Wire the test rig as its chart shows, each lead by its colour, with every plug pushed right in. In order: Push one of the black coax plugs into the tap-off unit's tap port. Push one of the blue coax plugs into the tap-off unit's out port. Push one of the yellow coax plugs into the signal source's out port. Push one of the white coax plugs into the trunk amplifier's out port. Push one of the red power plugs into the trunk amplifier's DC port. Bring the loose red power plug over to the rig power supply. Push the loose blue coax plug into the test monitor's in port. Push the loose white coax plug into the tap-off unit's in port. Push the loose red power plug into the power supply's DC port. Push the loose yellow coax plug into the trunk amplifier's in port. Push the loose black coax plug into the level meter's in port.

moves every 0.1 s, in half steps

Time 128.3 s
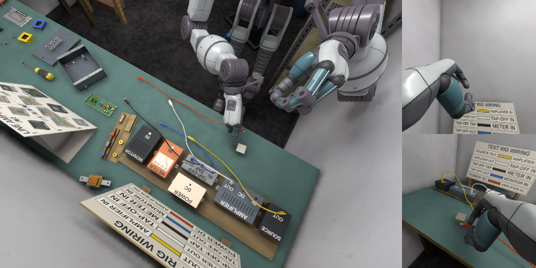C571 R547698317528593476465486407000t524544633i527570636m509556579e498696452 L540589290429552453504569572005t524460633i527423635m508446593e658664349

R507444465499478531500
R507444465501478532500
R508450464502478530500t501506498
R508458459500478530500
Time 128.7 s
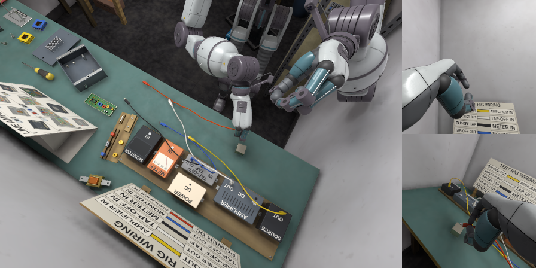C571 R548689311512597478481481404000t524544633i527570636m509556579e492690435 L540589290429552453504569572005t524460633i527423635m508446593e658664349

R507470456499478531500
R509478453499478531500
R510484451499478531500
R510488451499478531500i501494497
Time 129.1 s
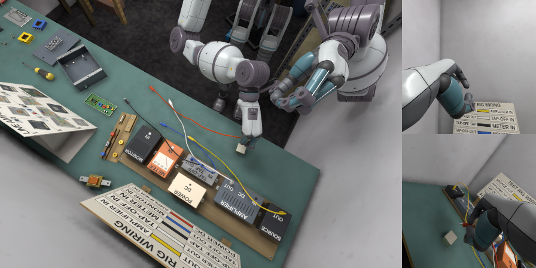C571 R549683301491597478504478402000t525544633i527570636m509556579e488684420 L540589290429552453504569572005t524460633i527423635m508446593e658664349

R510492451499478531500
R510494451500478530500
R508492450500478530500e485460442
R508492450499478531500e486458445
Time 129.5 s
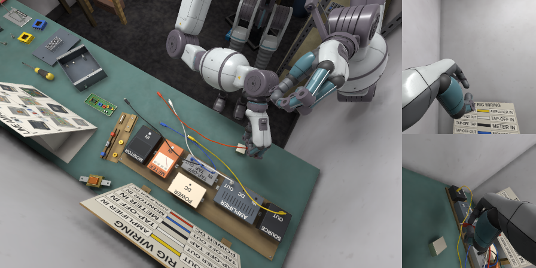C571 R551681290474593475523481405000t525544633i527570636m509556579e486676407 L540589290429552453504569572005t524460633i527423635m508446593e658664349

R507492452499478531500e490458447
R509494453498478529500
R509494453498478529500t500507497i501493496
R509494453499476531500t501508496i502492495
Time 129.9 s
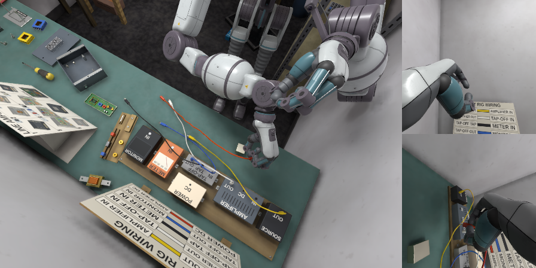C571 R551680280459586469541487410000t525544633i527570636m509556579e485668397 L540589290429552453504569572005t524460633i527423635m508446593e658664349

R507496449499476531500t501509496i502491495
R503500447499478531500t501510495i502490494
R501508444499478531500t501512494i502489493
R497512442499478531500i502488493
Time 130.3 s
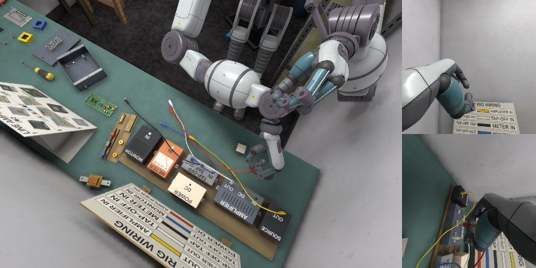C571 R552680269446574461557498418000t524544633i527570636m509556579e486660388 L540589290429552453504569572005t524460633i527423635m508446593e658664349

R493516442499478527500
R491518448498482524500
R490516459499486520500e499474477
R494512472500488513500
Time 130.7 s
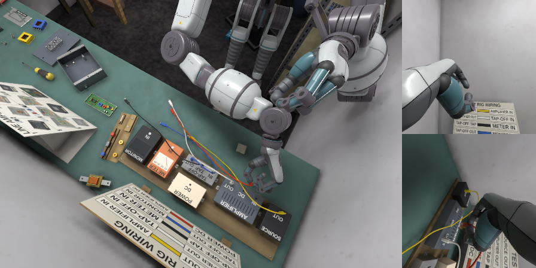C571 R550682259439564454565508425000t524544633i527570636m509556579e487654382 L540589289429552453504569572005t524460633i527423635m508446593e658664349

R496504482501492507500
Rt501510495i502490494
Rt500507497i501493496
Rt500505498i501494497
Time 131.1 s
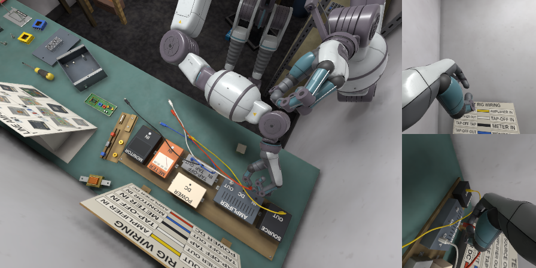C571 R550683256438562451568511428000t524544633i527570636m509556579e486652380 L540589290429552454504569572005t524460633i527423635m508446593e658664349

hold
hold
hold
hold
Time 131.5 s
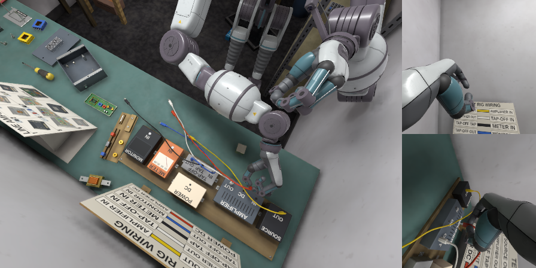C571 R550683256438562451568511428000t524544633i527570636m509556579e486652380 L540589290429552454504569572005t524460633i527423635m508446593e658664349

R499512502503500499500
R498522504508500498500
R496536503514500494500
R496540500517500493500
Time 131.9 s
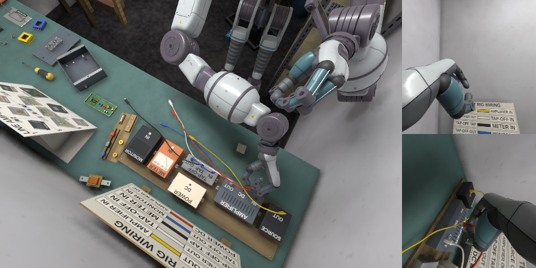C571 R549689256440566456568514428000t524544633i527570636m509556579e487653380 L540589290429552453504569572005t524460633i527423635m508446593e658664349

R494536494514502496500
R495524488
R496512486503500499500
R497508489
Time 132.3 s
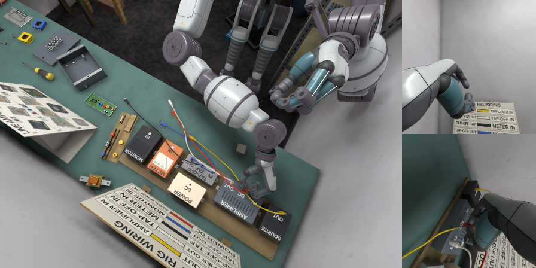C571 R548693255440569459568517429000t524544633i527570636m509556579e489653379 L540589289429552453504569572005t524460633i527423635m508446593e658664349

hold
hold
hold
R499504497
R500510496
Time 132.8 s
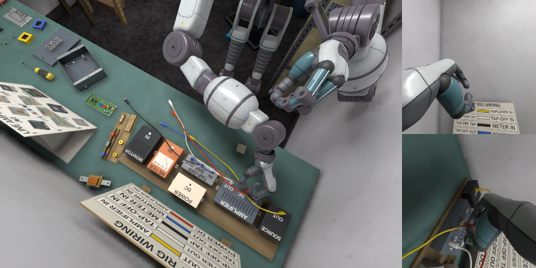C571 R548694254440569459568517429000t524544633i527570636m509556579e489653379 L540589290429552454504569572005t524460633i527423635m508446593e658664349

R499512493
R497510489
R497506489498500499500
R498506490
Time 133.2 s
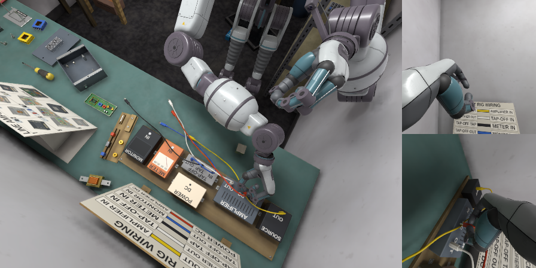C571 R548696252441569459568516429000t524544633i527570636m509556579e490653379 L540589289429552454504569572005t524460633i527423635m508446593e658664349

R498506492495500502500
R498504495491500504500
R498506499484498505500
R501506503478498504500
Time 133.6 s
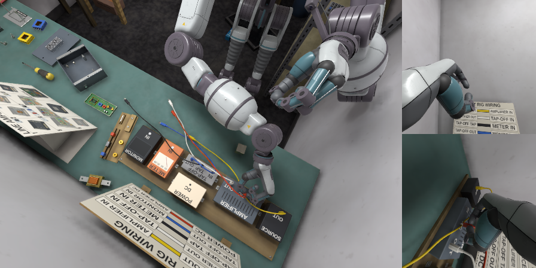C571 R547697251439564453568512428000t524544633i527570636m509556579e490654380 L540589290429552454504569572005t524460633i527423635m508446593e658664349

R499508506470500505500t501507497i501493496
R501506507467500507500t502508496i502492495e495536536
R502506510467500507500t502509496i502491495
R505506512467500507500t502510495i502490494
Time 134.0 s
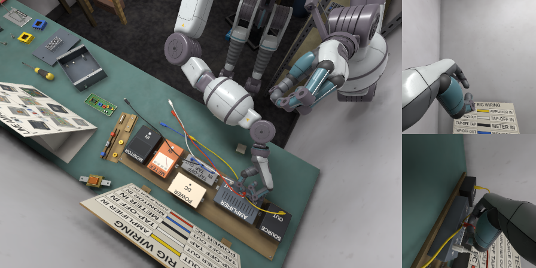C571 R547696252437551441568499426000t523544633i528570636m509556579e489661387 L540589290429552454504569572005t524460633i527423635m508446593e658664349

R506508510472500506500t503511495i502488493
R504508509478500507500t503512495
R503508506484500505500
R505508507489500503500
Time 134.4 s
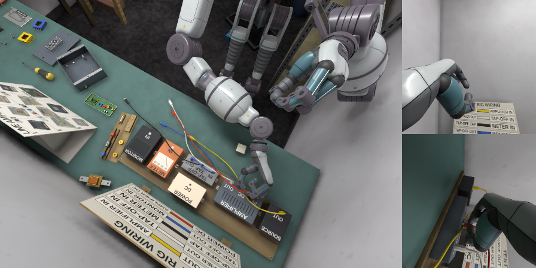C571 R548696253435540435568491427000t522544633i527570636m509556579e490666392 L540589290429552454504569572005t524460633i527423635m508446593e658664349

R504508505503500499500
R501506503516500495500e494484486
R500504500516500495500
hold
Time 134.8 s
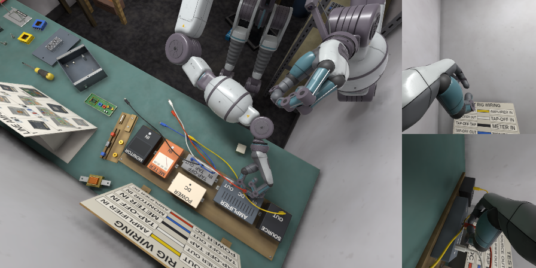C571 R548697254436546438568495427000t523545633i527570636m509556579e489665391 L540589290429552453504569572005t524460633i527423635m508446593e658664349

hold
hold
hold
hold
hold
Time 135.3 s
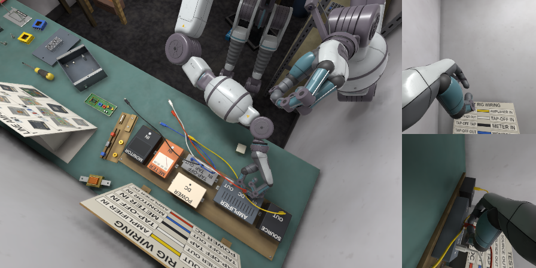C571 R548697254436546438568495427000t523545633i527570636m509556579e489665391 L540589290429552454504569572005t524460633i527423635m508446593e658664349

R502496501
R503490499503500499500
R505486498511500497500
R511484501520502492500
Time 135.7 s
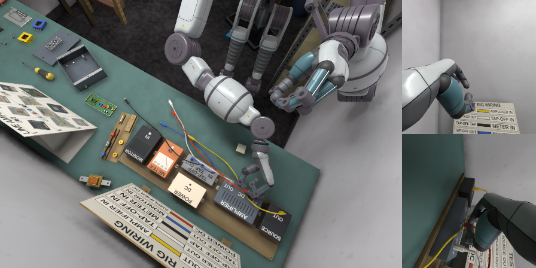C571 R548696254437550440568497427000t524545633i527570636m509556579e489664390 L540589289429552453504569572005t524460633i527423635m508446593e658664349

R512490502530502491500
R512494499533500488500
R510496498531500489500
R509496500525500491500
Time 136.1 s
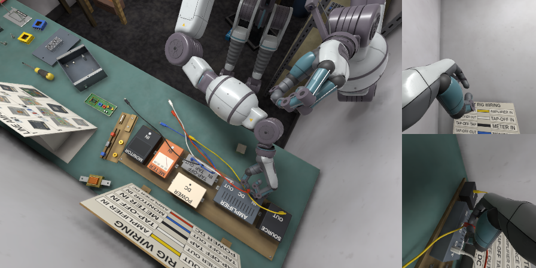C571 R551695255441565452568508427000t524545633i527570636m509556579e490658384 L540589289429552453504569572005t524460633i527423635m508446593e658664349

R506498501516500495500t503510495i502489493
Rt503511495
Rt503510495
Rt502506498i501493496
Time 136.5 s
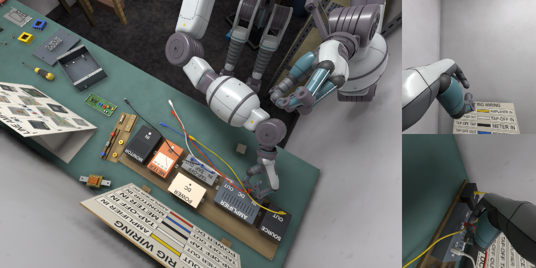C571 R552695255442568456568511427000t524545633i527570636m509556579e491656382 L540589290429552454504569572005t524460633i527423635m508446593e658664349

Rt502504498i501494496
hold
R502502501495500504500
R501504503491498513500i501495497e496502503
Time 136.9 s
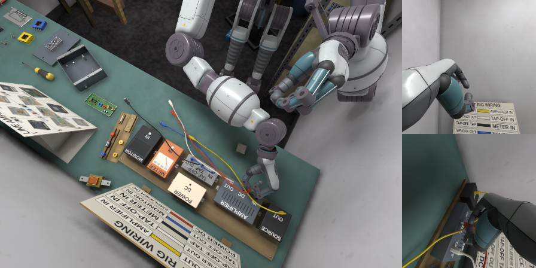C571 R552695255440566454568511427000t525544633i527569635m509556579e491657382 L540589290429552454504569572005t524460633i527423635m508446593e658664349

R500506504488496518500
R496504503487496520500
R493504501490498515500
R488504496494500508500
